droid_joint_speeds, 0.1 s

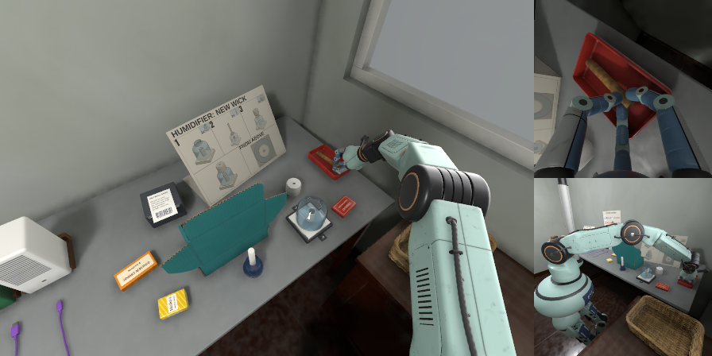R joints -2 66 50 41 41 103, 748 141 36, 35 45 -82, -51 -64 -57, 10, tips 0 -10 144, 14 5 146, -13 6 146. Torso joints 292. Base. Head 17 50. Camera 45 232 720, 61 18 -77, 29 -96 0

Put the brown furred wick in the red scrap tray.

[0.00, 0.01, -0.01, -0.01, 0.00, 0.01, 1.00, 0.000, -0.014, 0.004, -0.022, 0.022, -0.014, 0.000, 0.000, 0.000, 0.000, 0.000, 0.000, 0.00, 0.00, 0.00]
